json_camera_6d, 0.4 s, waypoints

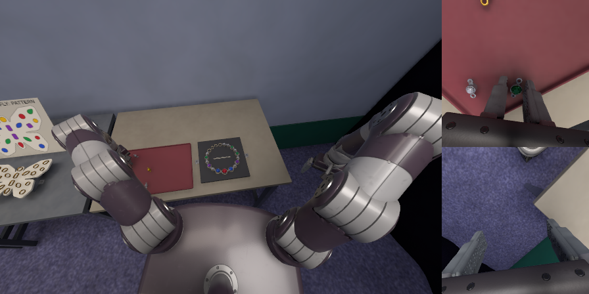R 417 123 701, 0 55 83, -87 -41 27, 94. L -505 96 858, 1 56 83, -57 68 -46, 27. Base. Camera 790, 0 -55 -83
{"right": {"position": [0.417, 0.123, 0.701], "rotation": [-0.489, 0.725, -0.485, -0.872, -0.409, 0.268], "gripper": 0.094}, "left": {"position": [-0.505, 0.096, 0.858], "rotation": [0.819, 0.473, -0.326, -0.574, 0.680, -0.455], "gripper": 0.027}, "base": [0.000, 0.000, 0.000]}

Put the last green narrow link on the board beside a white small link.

{"right": {"position": [0.417, 0.123, 0.700], "rotation": [-0.489, 0.724, -0.486, -0.872, -0.410, 0.267], "gripper": 0.094}, "left": {"position": [-0.505, 0.097, 0.858], "rotation": [0.819, 0.473, -0.326, -0.574, 0.680, -0.456], "gripper": 0.015}, "base": [0.000, 0.000, 0.000]}
